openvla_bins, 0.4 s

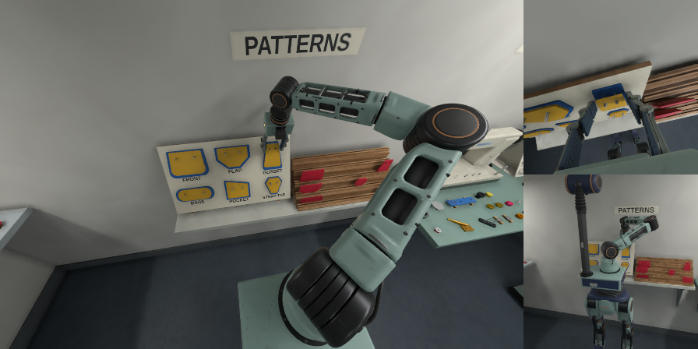R 49 -117 745, -6 39 92, 99 -13 11, 65. Base. Head -10 48. Camera 771, 0 -67 -74

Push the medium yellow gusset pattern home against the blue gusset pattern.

130 131 123 128 128 128 123 128 128 128 128 128
